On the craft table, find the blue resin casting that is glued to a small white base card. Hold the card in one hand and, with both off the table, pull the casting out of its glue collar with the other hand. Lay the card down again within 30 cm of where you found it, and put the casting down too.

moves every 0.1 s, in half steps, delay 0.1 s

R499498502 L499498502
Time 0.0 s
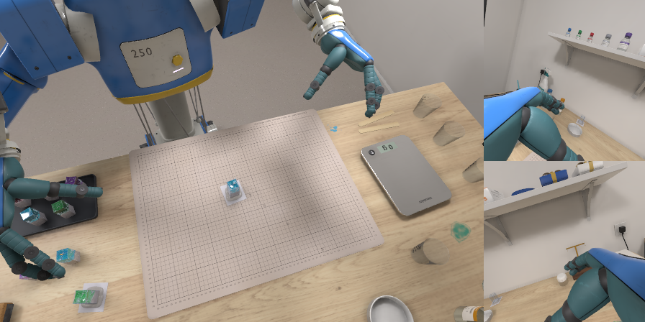C562 R440598274584552482481497402096t515488623i521606624m504606625e345632319 L546598335471545416407507536096t515512623i521394624m504394625e564595462

Rm500498500
Ri498500500m500481499
R498496501i496500500m500456485 L498496501
Ri495500500m501444462
Rm502457456
Ri498500500m502480467
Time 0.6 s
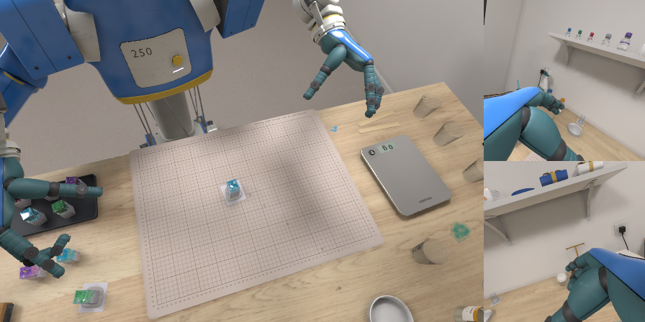C562 R440598274583552482481497402077t515488623i517605624m505554601e345631319 L546598335471545416407507536096t515512623i521394624m504394625e564595462

hold
Rm501498493
Rt500501500i499499500m500500495 Lt500499500i500501500m500501500
R502502507499498502500t500511501i499489501 L503502503501498504500t500489501i500512501m500512500
R511508514499496504500t500514501 L507508504501496511500i500513501
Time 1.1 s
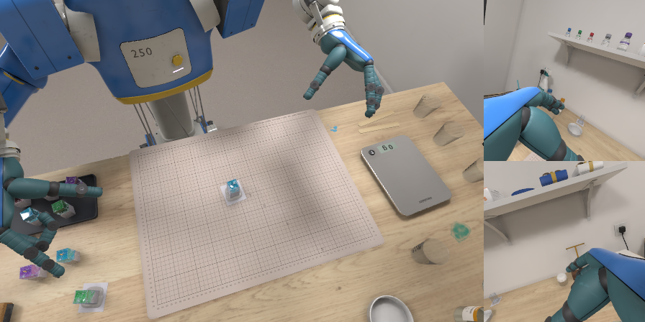C562 R440598274583552482481497402070t515489623i515604624m506543575e345631319 L546598335471545416407507536096t515511623i521396625m504394625e564595462

R526520524497494510500t500515501i500485501 L513518506505494520500t500485501i500513501m500512500
R541530537494490515500t500513500i500487500 L519526508508490529500t500487500i500512500m500512500
R553538547492486521500t500502500i500498500 L521534508511490534500t500487500i500511500m500512500
R558542552493484523500t500513500i501489500m500500499 L516538509512490537500t500499500i500499500m500501500
R559544555493484525500t500505500i500495500m500500501 L510538507512492539500t500488500i500506500m500504500
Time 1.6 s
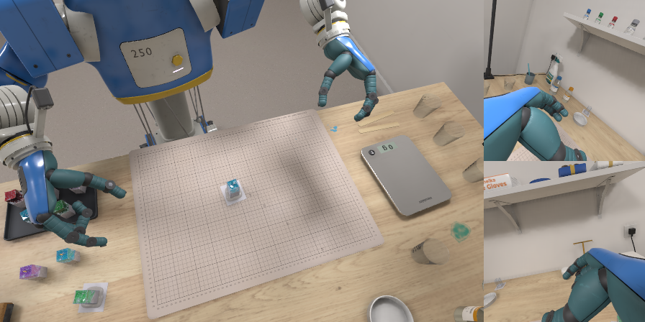C562 R448605282578561487490491401045t515506624i515587625m506544574e347631317 L550604336467543416406485530060t515491624i521416626m504415625e564597462

R559544555493484523500t500504500i500495500m500500501 L507540506513492539500t500497500i500503500m500504500
R560544553493484523500t500506499i500493499m501500500 L503542503513494539500t500486499i500511499m500507499
R560544553495484524500t501519497i502480497m500500497 L497542503513496539500t500501500i500501500m500503500e500486494
R558544552493484525500t500505500i500494500m500500499 L491540502514498537500i500499500m500501500
R559546555493484525500t500495501i500507501 L487540500514498537500
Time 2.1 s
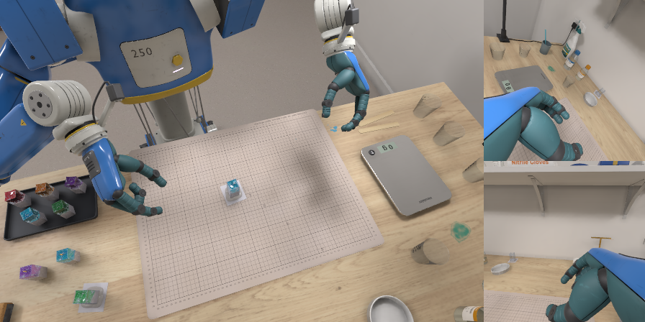C562 R463617295565575492506485401019t516522623i516569624m507544573e358629309 L551615337457540419415451521048t515483624i521421625m504419625e564597462

R559546555493484523500i499513501m500500502 L482540499514500537500t500503500
R559546555493484523500m500500501 L478538498513500539500
R559544555493484523500t500497500e583498479 L473538498515502540500
R559544555493484525500e587492480 L470536497516504538500
R556542552495486524500 L466532496515506536500
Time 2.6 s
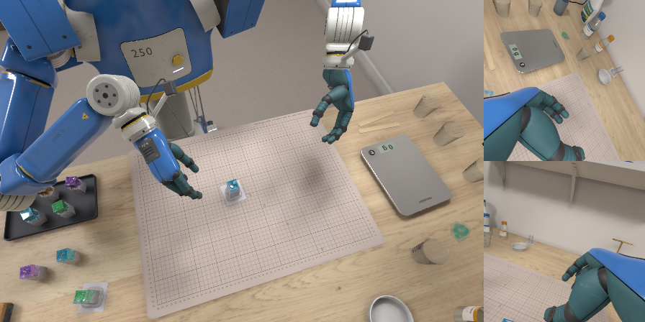C562 R478630308550587495522482404034t515513625i515580625m506543574e377629303 L546625336444533424436424513053t515487625i521419626m504419625e565593460

R553540547496486522500 L462530495515508536500
R541532539495488515500 L466524496512508531500e503452470
R526520526497492512500 L473516498508506523500e500456473
R512510516498496506500 L483506501505502512500e498472485
hold
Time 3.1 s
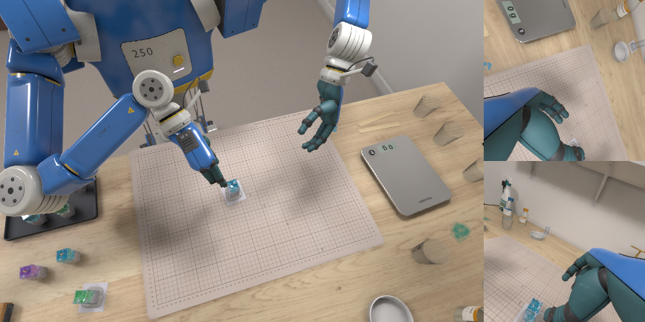C562 R488638317536593496534483407034t515513625i515581625m506543574e395628301 L538631335433525430458409508053t515487625i521419626m504419625e566583454

hold
L498496501500500500500
hold
hold
hold
